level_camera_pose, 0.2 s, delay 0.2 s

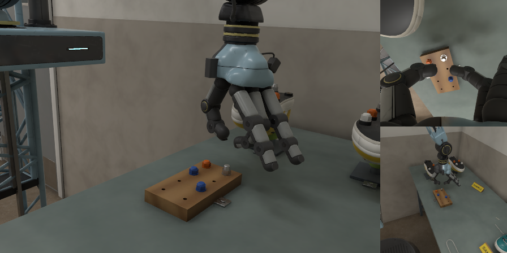R 86 196 554, 0 100 0, 54 0 -84, 24, tips 0 -25 157, 30 122 159, 0 22 161, -30 124 157. Camera 1083, 2 30 96, 100 -6 0
R522549388500600500554500416024t500500500i500500500m500500500r500500500

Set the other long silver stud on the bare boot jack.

R521556388501600500554500416024i500502498
